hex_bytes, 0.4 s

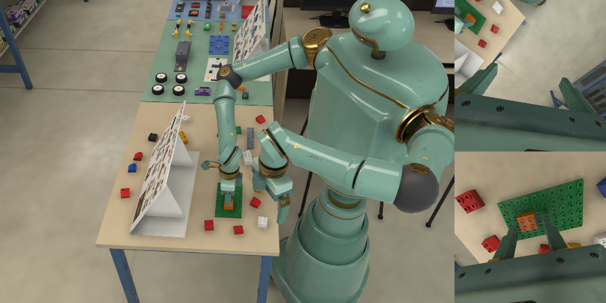R 10 1159 952, 0 100 0, 9 0 100, 47. L 109 838 671, 0 100 0, 45 0 -89, 110. Base. Camera 1213, 0 70 71, 100 0 0

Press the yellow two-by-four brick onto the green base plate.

962C697717F5810AA593C800800800800800800000800800800
